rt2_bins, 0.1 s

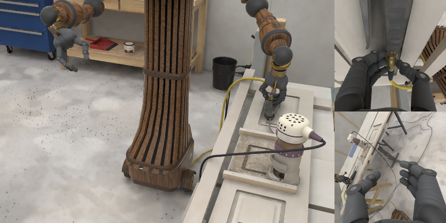R 730 -54 1082, 40 73 -56, 50 -68 -54, 44, tips 0 -32 145, 23 30 147, 0 30 147, -23 30 147. L 338 635 885, -33 -7 -94, -5 -100 9, 17, tips 0 20 144, 23 -14 145, 0 -14 146, -23 -11 146. Camera 1917 706 1611, -84 -29 -47, -34 94 3

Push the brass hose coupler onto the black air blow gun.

0 128 128 128 128 128 128 166 128 128 128 128 128 128 128 128 128 128 128 128 128 128 128 128 128 128 212 128 129 128 128 127 128 128 127 128 128 127 128
